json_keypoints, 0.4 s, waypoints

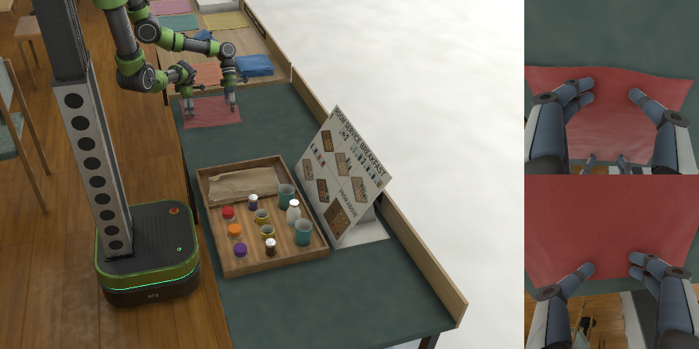R 285 151 20, 0 -2 -100, 0 -100 2, 49, tips 0 -34 146, 12 33 147, -12 33 147. L 478 157 21, 0 1 -100, 0 -100 -1, 50, tips 0 34 145, 12 -33 146, -12 -33 146. Base. Camera 195 -1690 1135, 17 76 -63, 97 -23 -1
{"right": {"points": [285.3, 153.4, 140.1, 285.3, 185.9, 19.4, 285.5, 116.5, 20.7], "thumb": [0.0, -33.7, 146.0], "index": [11.5, 33.0, 146.5], "middle": [-11.5, 32.6, 146.7]}, "left": {"points": [478.2, 155.3, 141.1, 478.0, 121.9, 20.7, 477.9, 191.5, 21.5], "thumb": [0.0, 33.7, 145.3], "index": [11.5, -32.8, 146.3], "middle": [-11.5, -33.2, 146.3]}, "base": [0.0, 0.0, 0.000]}

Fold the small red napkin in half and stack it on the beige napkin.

{"right": {"points": [284.1, 153.1, 138.3, 284.1, 185.7, 17.7, 284.3, 116.2, 18.9], "thumb": [0.0, -34.2, 145.5], "index": [11.5, 33.6, 147.0], "middle": [-11.5, 33.5, 146.5]}, "left": {"points": [477.8, 155.6, 137.7, 477.7, 121.8, 17.3, 477.6, 192.2, 18.1], "thumb": [0.0, 34.6, 144.9], "index": [11.5, -33.2, 146.3], "middle": [-11.5, -33.6, 146.4]}, "base": [0.1, 0.1, 0.000]}
